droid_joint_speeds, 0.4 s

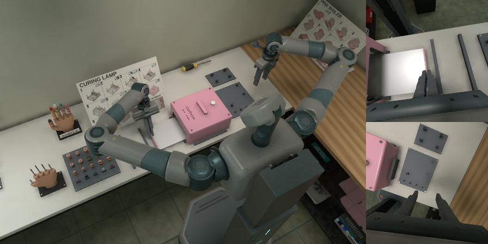R joints 106 68 -91 126 -77 97 46, 455 -359 187, 0 0 -100, 21 -98 0, 60. L joints 86 46 -95 104 -77 95 -123, 502 257 30, -37 0 -93, 1 100 0, 4. Torso joints 628. Base. Camera -354 589 1464, 49 -30 -82, -47 -88 4

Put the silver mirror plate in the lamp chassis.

[0.00, 0.00, 0.00, 0.00, 0.00, 0.00, 0.00, 0.53, -0.01, -0.09, 0.01, 0.01, 0.01, -0.02, 0.10, 1.00, 0.001, 0.000, 0.000, 0.000]
